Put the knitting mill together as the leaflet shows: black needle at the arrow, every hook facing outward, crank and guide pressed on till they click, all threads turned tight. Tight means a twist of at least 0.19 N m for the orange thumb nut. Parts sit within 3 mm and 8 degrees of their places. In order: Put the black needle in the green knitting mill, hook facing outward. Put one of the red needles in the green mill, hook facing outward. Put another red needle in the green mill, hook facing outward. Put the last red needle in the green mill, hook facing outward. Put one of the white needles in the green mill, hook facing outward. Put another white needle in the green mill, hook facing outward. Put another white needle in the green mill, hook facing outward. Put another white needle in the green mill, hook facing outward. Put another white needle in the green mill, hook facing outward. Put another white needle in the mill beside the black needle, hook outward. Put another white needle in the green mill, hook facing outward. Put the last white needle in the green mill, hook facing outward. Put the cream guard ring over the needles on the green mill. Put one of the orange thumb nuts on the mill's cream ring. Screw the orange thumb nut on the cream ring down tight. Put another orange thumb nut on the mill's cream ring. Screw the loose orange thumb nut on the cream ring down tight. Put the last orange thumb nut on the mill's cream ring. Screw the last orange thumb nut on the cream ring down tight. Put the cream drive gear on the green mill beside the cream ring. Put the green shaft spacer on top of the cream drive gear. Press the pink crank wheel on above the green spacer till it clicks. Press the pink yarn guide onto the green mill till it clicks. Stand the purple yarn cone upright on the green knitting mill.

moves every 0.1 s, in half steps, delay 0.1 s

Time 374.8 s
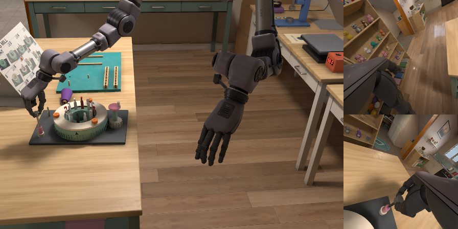C533 R372706563496600497431496428002t514535624i521559625m505544565r488542558l472539552e452633626 L533656449500600500563500578096t515512623i526395624m505394625r484394622l460398603e584633536

hold
Rt501510497i499491497
Rt502511497i499490497m500501500r500500499
R501502502t502513496i499489496m500501499l500500499
R501500502
R501498502t502515496i499487495m500500498r500501498
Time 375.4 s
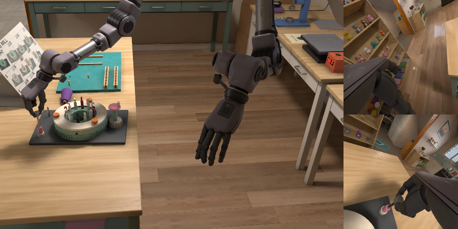C533 R372706563496600497431495428002t514535624i521558625m505544566r488541559l473539553e452634626 L533655449500600500563500578096t515512623i526395624m505394625r484394622l460398603e584633536

hold
R498496501t503516495i499485494m500500498r500501498l500501499
R498494501
hold
R497492500
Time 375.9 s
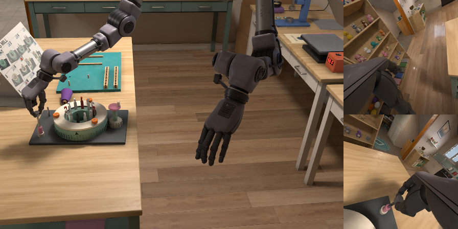C533 R372706563496600497431495428001t514536624i521559625m505544564r488543557l472540552e452634626 L533655449500600500563500578096t515512623i526395624m505394625r484394622l460398603e584633536

hold
R500500500i499484493m500501499r500500499l500500499
hold
hold
R498498501
hold
hold
Rt503513496i499486495
Rt501505498i500494498
Rt500499500i500501500
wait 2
